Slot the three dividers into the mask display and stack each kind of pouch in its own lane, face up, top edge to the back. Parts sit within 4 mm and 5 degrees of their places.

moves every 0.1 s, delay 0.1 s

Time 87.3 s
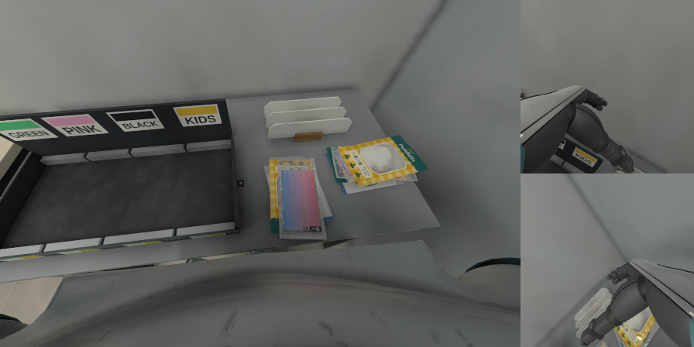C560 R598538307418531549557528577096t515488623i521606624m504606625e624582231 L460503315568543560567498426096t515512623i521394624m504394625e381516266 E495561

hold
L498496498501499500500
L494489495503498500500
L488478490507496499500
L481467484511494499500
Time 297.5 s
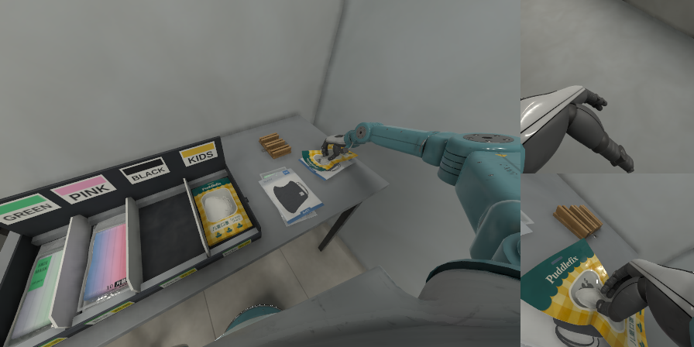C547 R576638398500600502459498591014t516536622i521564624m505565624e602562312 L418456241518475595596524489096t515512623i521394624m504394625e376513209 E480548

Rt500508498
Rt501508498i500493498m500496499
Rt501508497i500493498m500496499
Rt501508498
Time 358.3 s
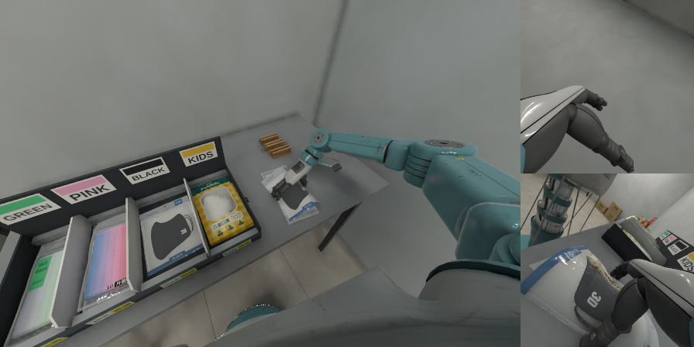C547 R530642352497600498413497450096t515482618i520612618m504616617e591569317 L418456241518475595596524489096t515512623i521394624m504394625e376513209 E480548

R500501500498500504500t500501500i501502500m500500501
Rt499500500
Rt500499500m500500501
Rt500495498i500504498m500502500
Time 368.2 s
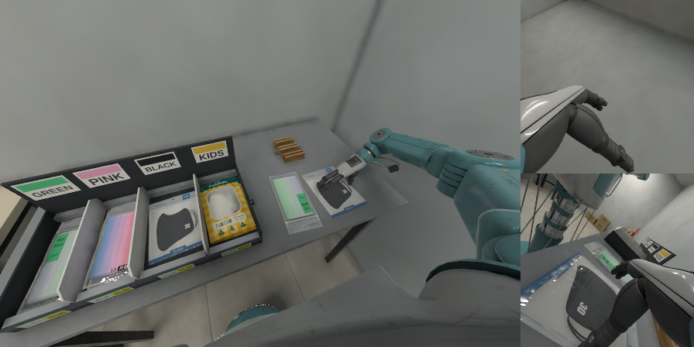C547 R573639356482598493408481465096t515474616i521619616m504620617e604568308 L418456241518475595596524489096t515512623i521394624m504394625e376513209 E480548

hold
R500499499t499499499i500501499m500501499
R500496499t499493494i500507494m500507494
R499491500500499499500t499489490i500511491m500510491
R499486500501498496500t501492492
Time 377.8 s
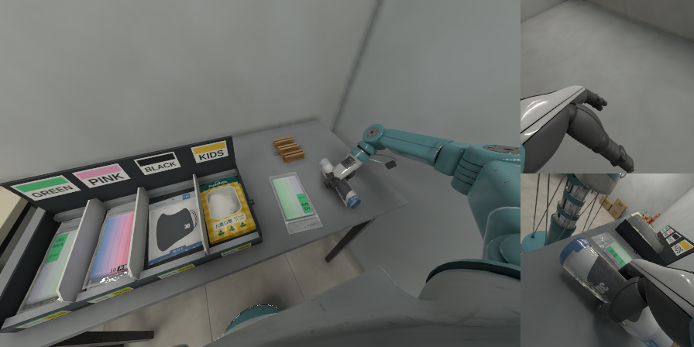C548 R574640357502600500407502462009t516535621i520556622m505562624e608564307 L418456241518475595596524489096t515512623i521394624m504394625e376513209 E480548

Ri500495499
Rt500505499i500495499m500495499
Rt501505499i500495499m500495499
Rt501506499i500494499
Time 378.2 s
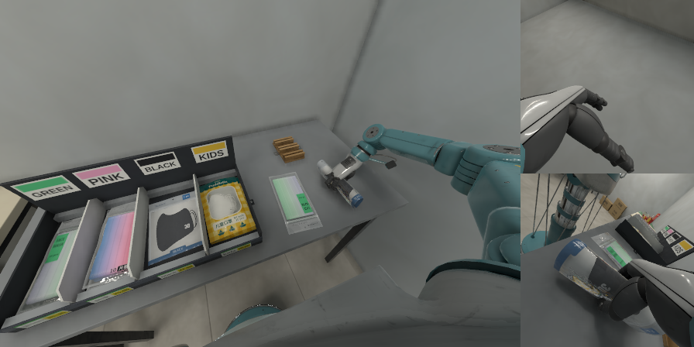C548 R574640357502600500407502462002t516538621i520553623m505556623e608564307 L418456241518475595596524489096t515512623i521394624m504394625e376513209 E480548

Rm500497500
Rt501508498i500492498m500497500
Rt500509497m500497499
Rt500510497i499491497m500497499
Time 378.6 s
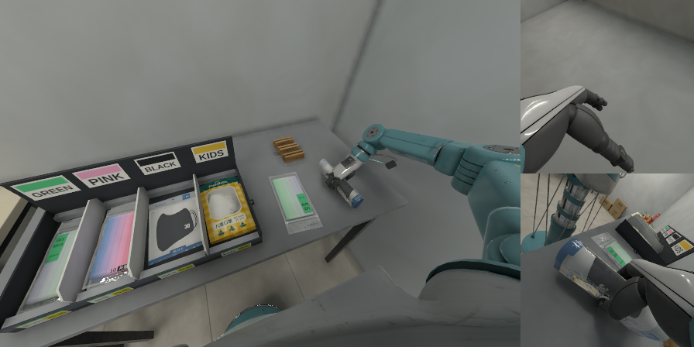C548 R574640357502600500407502462000t516537622i521552624m505552623e608564307 L418456241518475595596524489096t515512623i521394624m504394625e376513209 E480548

Rm500497500
hold
Rt501509497i500491497
Rt500508498i500492498
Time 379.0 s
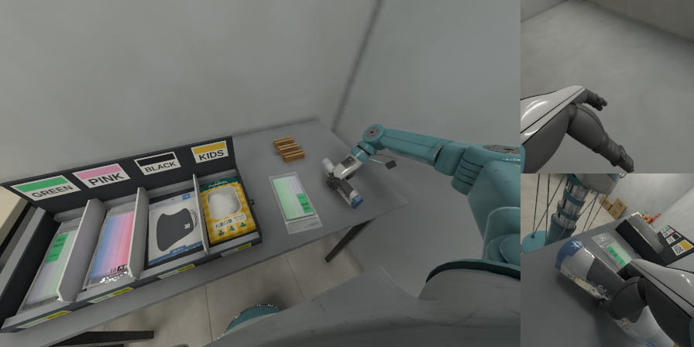C548 R574640357502600500407502462000t516537623i521552624m505551624e608564307 L418456241518475595596524489096t515512623i521394624m504394625e376513209 E480548

Rt500506499i500493498
Rt500505499i499495498m500499500
R500499500t500503499i499496499
R500497500t500502500i500497500m500500501
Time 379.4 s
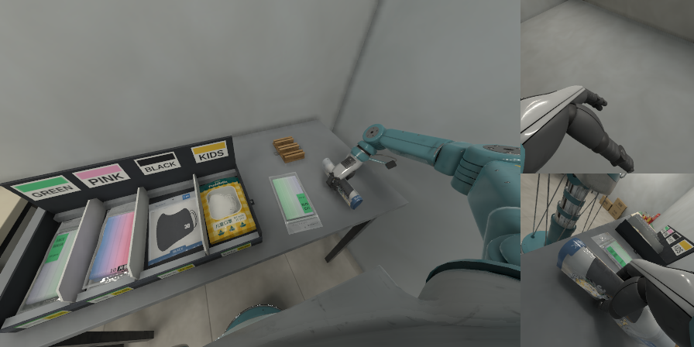C548 R574640357502600500407502462000t516536623i521551625m505550624e608564307 L418456241518475595596524489096t515512623i521394624m504394625e376513209 E480548

R500491500t500501500i500498500
R500482500t500501500
R500473500500500501500i500498499
R500464500t500501500
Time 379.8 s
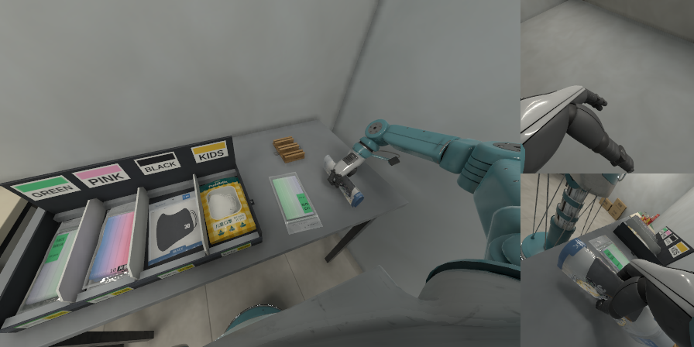C548 R574633357501600501407501462000t515535624i521550625m505551625e610561305 L418456241518475595596524489096t515512623i521394624m504394625e376513209 E480548

R500462500i500499500
R500469500499500501500t500501500
R500480500
R501491500
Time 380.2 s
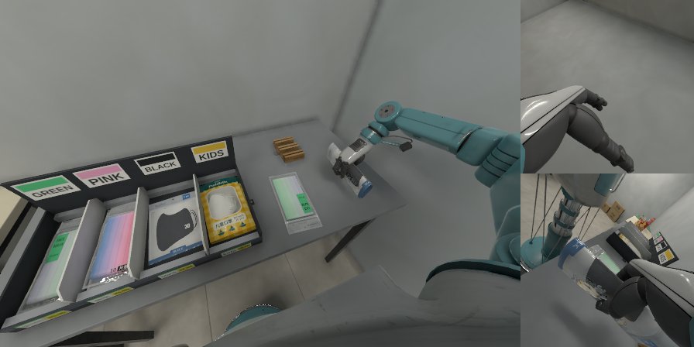C548 R574619357500600500407500462001t515535624i521550626m505551625e613556304 L418456241518475595596524489096t515512623i521394624m504394625e376513209 E480548

R500497500m500499500
hold
hold
hold
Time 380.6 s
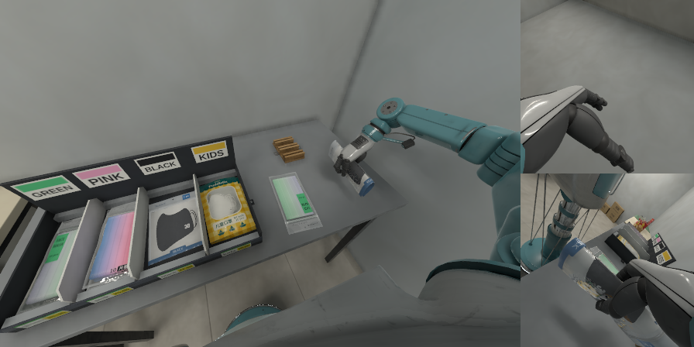C548 R574619357500600500407500462000t515535624i521550626m505550625e613556304 L418456241518475595596524489096t515512623i521394624m504394625e376513209 E480548

hold
hold
hold
hold
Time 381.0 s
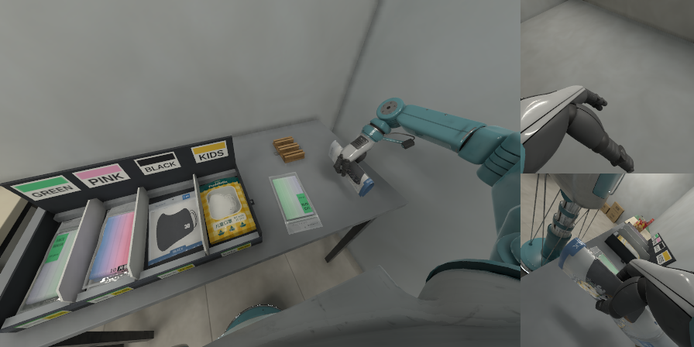C548 R574619357500600500407500462000t515535624i521550626m505550625e613556304 L418456241518475595596524489096t515512623i521394624m504394625e376513209 E480548

R493497496
R484494492e504494496
R471489485500501500500e506491495
R459485479
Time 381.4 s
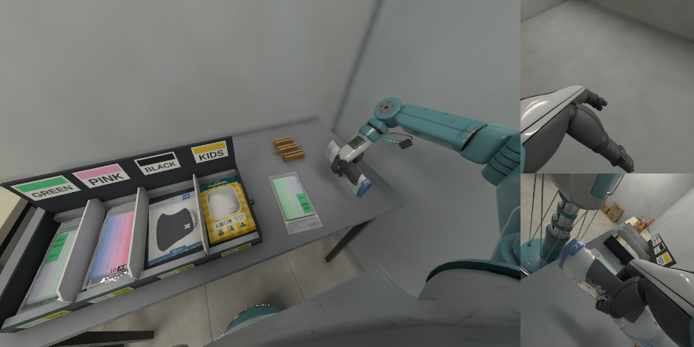C548 R567616353500600500407500463000t515535624i521550626m505550625e614554303 L418456241518475595596524489096t515512623i521394624m504394625e376513209 E480548

R449485477
R444486478
R442487480
R441486482
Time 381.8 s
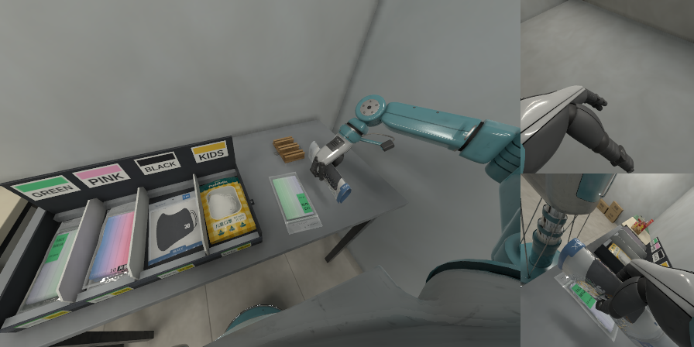C548 R544610344500600500407500463000t515535624i521550626m505550625e612554305 L418456241517475595596524489096t515512623i521394624m504394625e376513209 E480548

R441484483500501501500
R441482485e474501523
R441483486e468498526
R440486486
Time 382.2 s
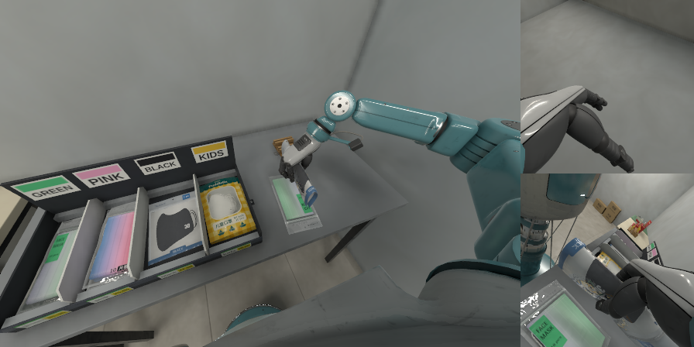C548 R518603337500600500407500464000t515535624i521550626m505550625e601555314 L418456241517475595596524489096t515512623i521394624m504394625e376513209 E480548

R439490486
R439494487
R439497487500501500500
R438499487e450500517
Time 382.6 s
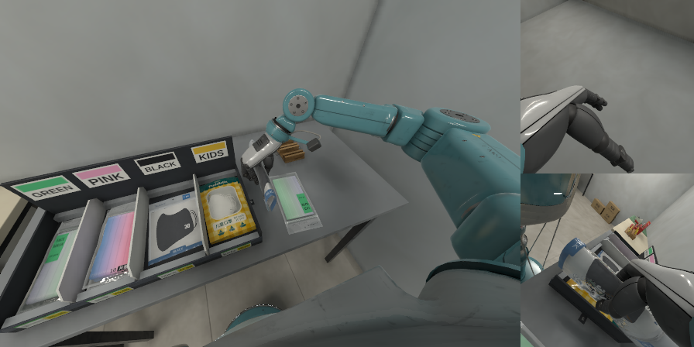C548 R495600331500600500407500464000t515535624i521550626m505550625e587556322 L418456241517475595596524489096t515512623i521394624m504394625e376513209 E480548

R438500487e446497514
R438500487e445498509
R438500487e443499504
R438500487501501501500
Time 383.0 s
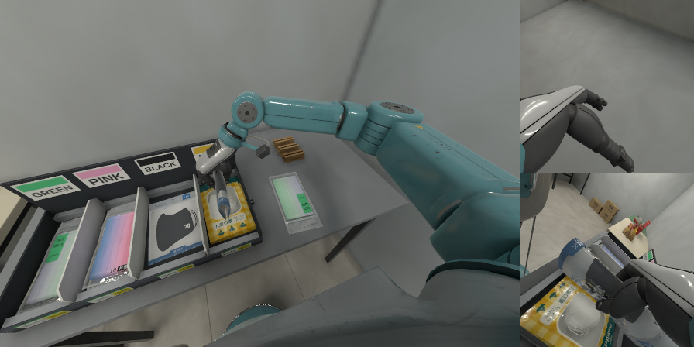C548 R464600324501600499407500464000t515535624i521550626m505550625e556555328 L418456241517475595596524489096t515512623i521394624m504394625e376513209 E480548

R438500488
R439500488
R445504489
R453511491
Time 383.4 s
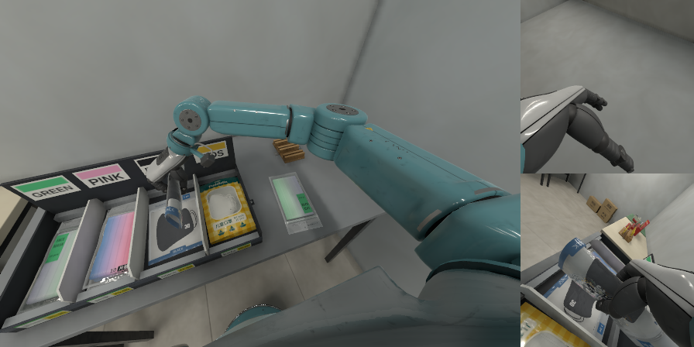C548 R439600319501600500406500465000t515535624i521550626m505550625e531556323 L418456241517475595596524489096t515512623i521394624m504394625e376513209 E480548

R468524494e469508485
R483535498
R494542501
R499543500
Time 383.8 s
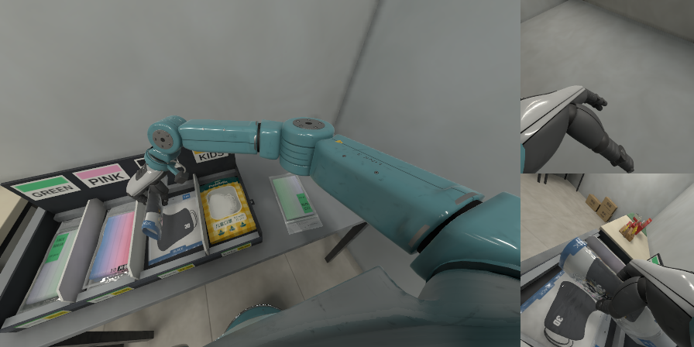C548 R429611317500600500406500465000t515535624i521550626m505550625e522559319 L418456241517475595596524489096t515512623i521394624m504394625e376513209 E480548

R501539500
R500534500
R500528501
R500522501
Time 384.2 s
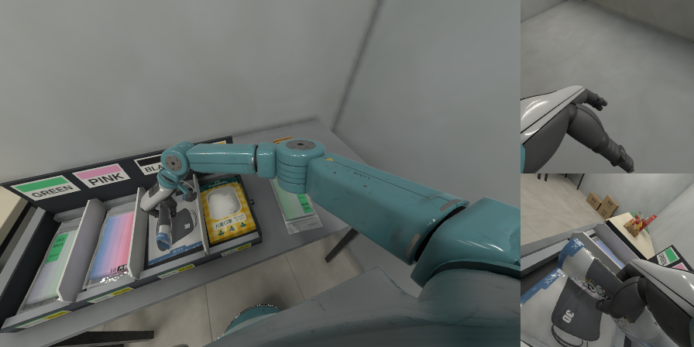C548 R429627316500600500406500465000t515535624i521550626m505550625e520568315 L418456241518475595596524489096t515512623i521394624m504394625e376513209 E480548

R501514500
R500508500
R500504500
hold
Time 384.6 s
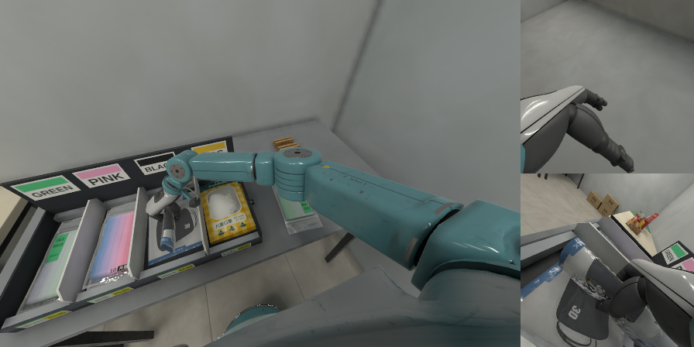C548 R429633317500600500406500465000t515535624i521550626m505550625e519572312 L418456241518475595596524489096t515512623i521394624m504394625e376513209 E480548

hold
hold
Rt499500500i500501500m499501500
Rt499486502i501517503m499518504
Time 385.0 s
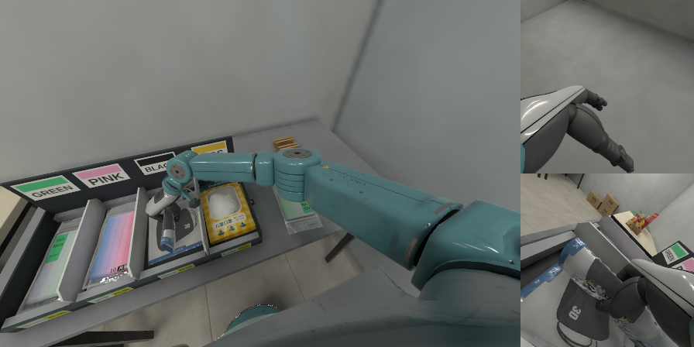C548 R429633317500600500406500465000t515535624i521550626m504550625e519572312 L418456241518475595596524489096t515512623i521394624m504394625e376513209 E480548

Rt500464500i501544501m499545502
Rt500450495i500556495m500552498
Rm501537495
Rt500479494i499522493
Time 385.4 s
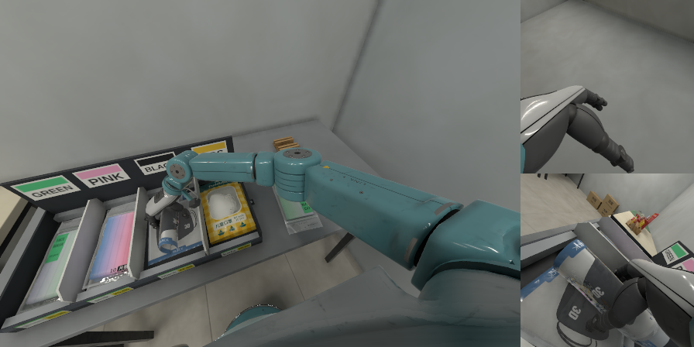C548 R429633317500600500406500465096t515489623i522604624m504602626e519572312 L418456241518475595596524489096t515512623i521394624m504394625e376513209 E480548

Rt501492497m500511496
Rt501498499
hold
hold
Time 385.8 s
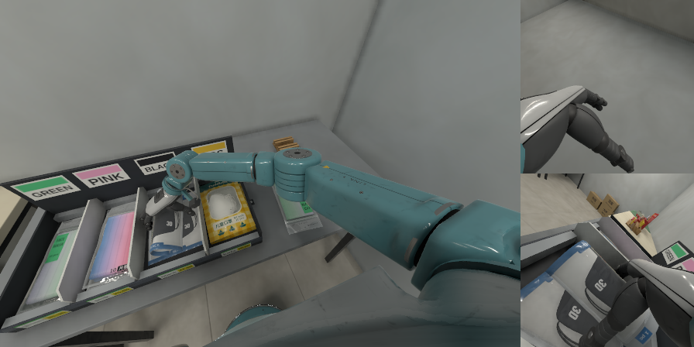C548 R429633317500600500406500465096t516482620i521612621m504612622e519572313 L418456241518475595596524489096t515512623i521394624m504394625e376513209 E480548

hold
Rt499499500
hold
hold
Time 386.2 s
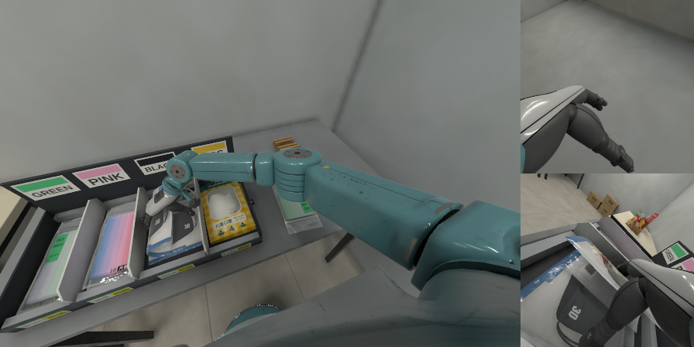C548 R429633317500600500406500465096t515481620i521612621m504613622e519572312 L418456241518475595596524489096t515512623i521394624m504394625e376513209 E480548

hold
hold
hold
hold
